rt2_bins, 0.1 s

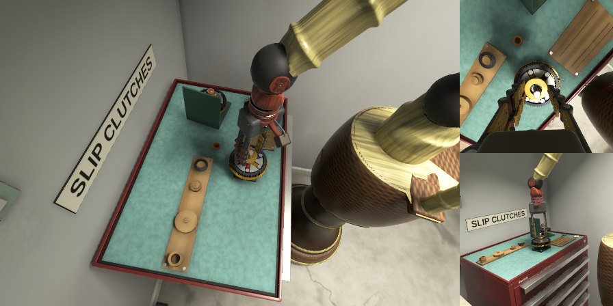R 465 212 94, 0 0 -100, -64 -77 1, 47. Camera 452 542 609, 11 -51 -85, -94 -33 8

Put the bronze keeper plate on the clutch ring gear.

0 127 128 128 128 128 128 183
